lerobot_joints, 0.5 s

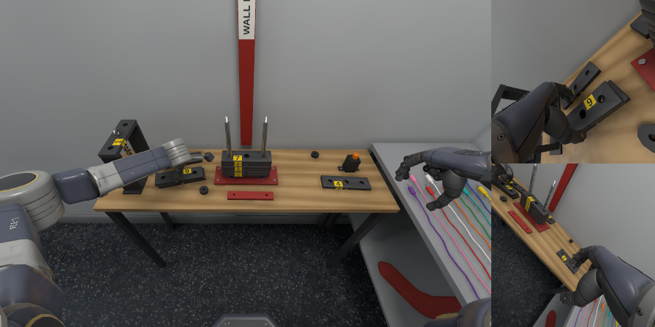R joints 97 74 -59 116 88 -87 -1, 372 -369 1052, 0 1 -100, 97 26 0, 63, tips 15 8 124, 24 85 125, 6 86 125, -10 40 66, -22 39 60. L joints 35 74 -103 70 34 -65 64, 626 259 815, -3 28 -96, -98 -22 -3, 68, tips 15 -6 124, 24 -88 126, 6 -88 125, -10 -40 66, -21 -40 59. Torso joints 561. Base. Head 0 48. Camera 112 -1 1421, 67 0 -74, 0 -100 0
{"right_j1.pos": 96.7, "right_j2.pos": 73.6, "right_j3.pos": -58.8, "right_j4.pos": 115.8, "right_j5.pos": 88.5, "right_j6.pos": -87.5, "right_j7.pos": -1.1, "right_grip.pos": 66, "right_thumb_x.pos": 15.0, "right_thumb_y.pos": 7.7, "right_thumb_z.pos": 124.3, "right_index_x.pos": 23.7, "right_index_y.pos": 85.4, "right_index_z.pos": 125.4, "right_middle_x.pos": 6.2, "right_middle_y.pos": 85.9, "right_middle_z.pos": 125.1, "right_ring_x.pos": -10.0, "right_ring_y.pos": 40.2, "right_ring_z.pos": 66.0, "right_little_x.pos": -21.6, "right_little_y.pos": 39.2, "right_little_z.pos": 59.5, "left_j1.pos": 34.5, "left_j2.pos": 73.7, "left_j3.pos": -103.2, "left_j4.pos": 70.4, "left_j5.pos": 34.3, "left_j6.pos": -64.8, "left_j7.pos": 63.7, "left_grip.pos": 70, "left_thumb_x.pos": 14.8, "left_thumb_y.pos": -5.6, "left_thumb_z.pos": 124.1, "left_index_x.pos": 23.7, "left_index_y.pos": -88.1, "left_index_z.pos": 125.6, "left_middle_x.pos": 6.2, "left_middle_y.pos": -88.3, "left_middle_z.pos": 125.1, "left_ring_x.pos": -9.9, "left_ring_y.pos": -40.1, "left_ring_z.pos": 66.2, "left_little_x.pos": -21.1, "left_little_y.pos": -39.5, "left_little_z.pos": 59.2, "t1.pos": 561.5, "forward.pos": 0.0, "left.pos": 0.0, "turn_left.pos": 0.0, "pan.pos": 0.0, "tilt.pos": 47.7}

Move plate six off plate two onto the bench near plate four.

{"right_j1.pos": 96.7, "right_j2.pos": 73.6, "right_j3.pos": -58.8, "right_j4.pos": 115.8, "right_j5.pos": 88.5, "right_j6.pos": -87.5, "right_j7.pos": -1.1, "right_grip.pos": 66, "right_thumb_x.pos": 14.7, "right_thumb_y.pos": 7.2, "right_thumb_z.pos": 124.5, "right_index_x.pos": 23.8, "right_index_y.pos": 86.1, "right_index_z.pos": 124.7, "right_middle_x.pos": 6.1, "right_middle_y.pos": 85.8, "right_middle_z.pos": 125.1, "right_ring_x.pos": -10.0, "right_ring_y.pos": 40.2, "right_ring_z.pos": 65.6, "right_little_x.pos": -21.6, "right_little_y.pos": 39.4, "right_little_z.pos": 59.4, "left_j1.pos": 33.6, "left_j2.pos": 70.7, "left_j3.pos": -104.0, "left_j4.pos": 67.5, "left_j5.pos": 31.7, "left_j6.pos": -62.4, "left_j7.pos": 64.8, "left_grip.pos": 71, "left_thumb_x.pos": 14.9, "left_thumb_y.pos": -5.4, "left_thumb_z.pos": 124.1, "left_index_x.pos": 23.2, "left_index_y.pos": -87.9, "left_index_z.pos": 125.7, "left_middle_x.pos": 6.2, "left_middle_y.pos": -88.5, "left_middle_z.pos": 125.1, "left_ring_x.pos": -9.9, "left_ring_y.pos": -40.0, "left_ring_z.pos": 66.2, "left_little_x.pos": -20.8, "left_little_y.pos": -39.6, "left_little_z.pos": 58.8, "t1.pos": 561.5, "forward.pos": 0.1, "left.pos": 0.0, "turn_left.pos": 0.0, "pan.pos": 0.1, "tilt.pos": 47.7}
